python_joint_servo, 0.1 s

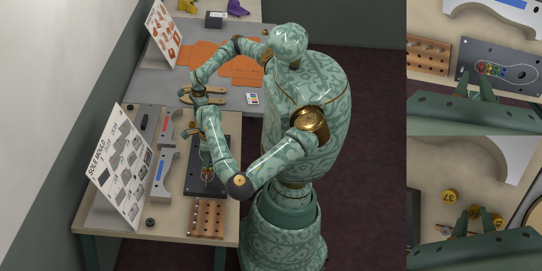R joints 56 73 -67 121 99 -96 59, 383 -343 27, 0 0 -100, 30 -95 0, 28. L joints 74 30 -66 119 129 -140 124, 411 106 135, 1 0 -100, -21 -98 0, 24. Torso joints 286. Base. Camera 632 1392 1262, -13 -78 -61, -99 13 4
right.servo_j([0.984, 1.276, -1.171, 2.116, 1.736, -1.680, 1.028])
right.gripper.move(0.028)
left.servo_j([1.296, 0.524, -1.152, 2.072, 2.249, -2.444, 2.157])
left.gripper.move(0.024)
torso.move(0.286)
base.move(0.000, 0.000, 0.000)

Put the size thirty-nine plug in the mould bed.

right.servo_j([0.986, 1.277, -1.171, 2.118, 1.738, -1.683, 1.031])
right.gripper.move(0.000)
left.servo_j([1.275, 0.655, -1.103, 2.053, 2.229, -2.409, 1.980])
